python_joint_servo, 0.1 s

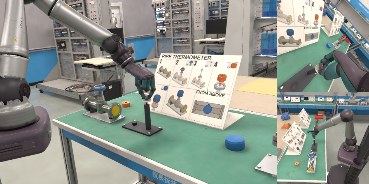R joints -57 26 -52 113 -20 29 70, 519 26 947, 0 0 -100, 75 -67 1, 3, tips 16 37 124, 23 58 125, 6 53 125, -10 41 57, -22 41 52. Torso joints 632. Base. Camera 190 -858 1214, 31 92 -26, 94 -34 -8
arm.servo_j([-0.990, 0.449, -0.903, 1.968, -0.349, 0.501, 1.217])
arm.gripper.move(0.003)
arm.move_thumb(0.016, 0.037, 0.124)
arm.move_index(0.023, 0.058, 0.125)
arm.move_middle(0.006, 0.053, 0.125)
arm.move_ring(-0.010, 0.041, 0.057)
arm.move_little(-0.022, 0.041, 0.052)
torso.move(0.632)
base.move(0.000, 0.000, 0.000)

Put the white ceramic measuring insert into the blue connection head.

arm.servo_j([-1.042, 0.341, -0.943, 1.912, -0.387, 0.641, 1.185])
arm.gripper.move(0.000)
arm.move_thumb(0.015, 0.045, 0.122)
arm.move_index(0.023, 0.054, 0.124)
arm.move_middle(0.006, 0.049, 0.124)
arm.move_ring(-0.010, 0.042, 0.057)
arm.move_little(-0.021, 0.041, 0.052)
